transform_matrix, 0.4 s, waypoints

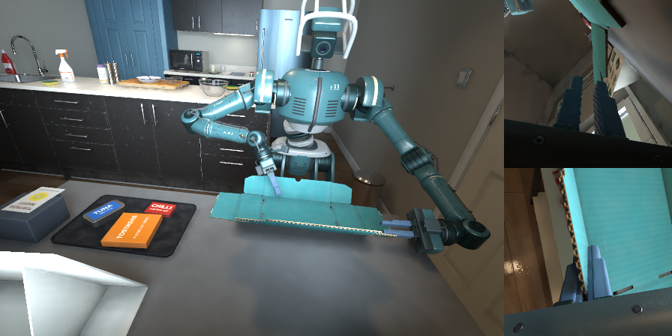R 367 -122 20, 46 45 -76, 85 1 52, 3. L 558 172 59, -3 -100 -7, 86 1 -51, 14. Base. Camera 1087 -168 477, -89 -7 -46, -10 99 5
right matrix: -0.241 0.853 0.464 0.367 0.892 0.005 0.452 -0.122 0.383 0.523 -0.762 0.020; gripper: 0.003
left matrix: -0.511 0.859 -0.032 0.558 0.073 0.006 -0.997 0.172 -0.856 -0.512 -0.066 0.059; gripper: 0.014
base: 0.000 0.000 0.000

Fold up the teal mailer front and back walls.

right matrix: -0.006 1.000 -0.005 0.375 0.900 0.007 0.435 -0.123 0.435 -0.002 -0.900 0.021; gripper: 0.000
left matrix: -0.512 0.858 -0.033 0.558 0.073 0.005 -0.997 0.172 -0.856 -0.513 -0.066 0.059
